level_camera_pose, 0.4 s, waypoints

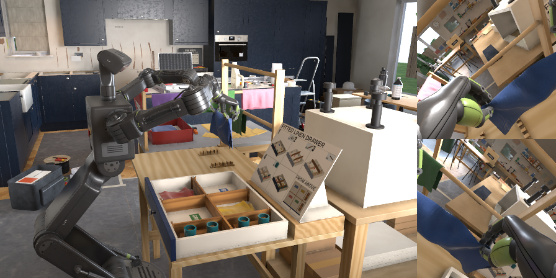R 104 391 1669, 13 99 6, 92 -14 37, 0, tips 15 41 123, 23 54 125, 6 56 124, -10 43 56, -22 42 51. L 36 393 1873, 13 99 4, -96 14 -24, 0, tips 16 -43 123, 24 -55 125, 6 -54 124, -10 -43 56, -22 -42 51. Base. Camera 717, 0 28 96, 100 0 0
R526598667513599506592486537000t500500500i500500500m500500500r500500500l500500500 L509598718513599504404514476000t500500500i500500500m500500500r500500500l500500500 B500500500

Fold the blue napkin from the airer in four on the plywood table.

R524597668514599506592485537000t501512495i499493497m499493497 L507598719514599503404514476000t500488495i499507498m500504498l501500500 B448549501
